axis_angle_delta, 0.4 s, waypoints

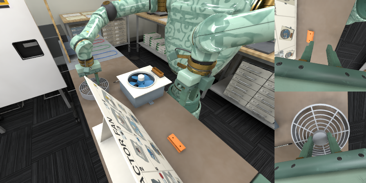R 573 -271 66, 0 0 -100, 98 -22 0, 38. L 432 185 183, 0 0 -100, -98 21 0, 36. Base. Camera 759 293 491, -50 -55 -67, -74 68 -1

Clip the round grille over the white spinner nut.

right position: -0.9 0.8 9.7; rotation: -0.28 0.96 -0.04 0.4; gripper: 2.9
left position: 0.0 0.0 0.0
base: 0.0 0.0 0.0
